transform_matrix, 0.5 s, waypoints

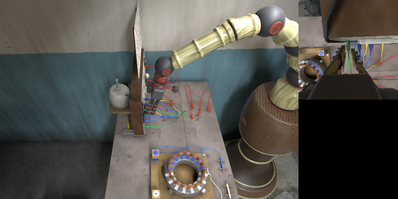R 789 124 212, 23 0 -97, 1 -100 0, 20. Base. Camera 763 782 984, 3 -68 -73, -100 -1 -3
matrix: 0.973 0.007 0.232 0.789 0.008 -1.000 -0.001 0.124 0.232 0.003 -0.973 0.212; gripper: 0.020
base: 0.000 0.000 0.000

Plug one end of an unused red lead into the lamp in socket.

matrix: 0.971 0.015 0.238 0.779 0.016 -1.000 -0.001 0.124 0.238 0.005 -0.971 0.224; gripper: 0.023
